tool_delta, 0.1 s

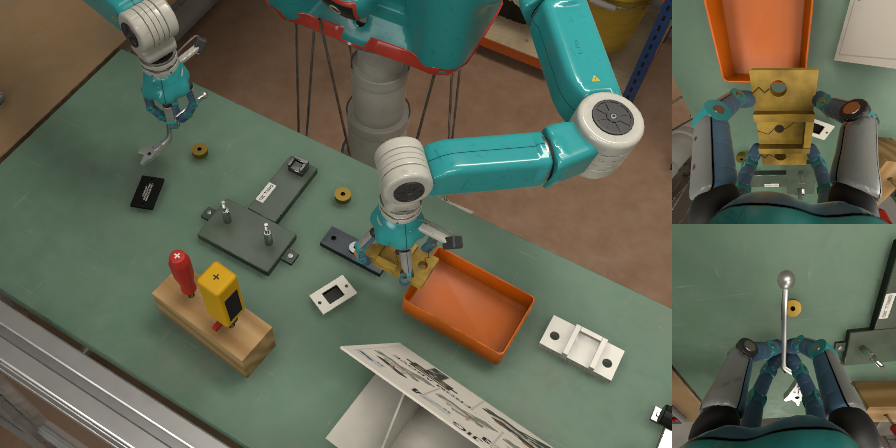R -298 1014 878, 0 100 -1, 11 -1 -99, 6, tips 0 -10 122, 10 0 122, 0 10 122, -9 0 122. L 78 1016 598, 1 100 0, 21 0 -98, 79, tips 0 46 123, 47 0 123, 0 -46 123, -47 0 123. Base. Camera 1130, -1 84 54, 100 2 0

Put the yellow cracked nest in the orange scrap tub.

R500500500500500500494t500513492i479500486m500478485r522500485 L544529500500500500485t500486498i477504496m498525495r525504495 B500500500
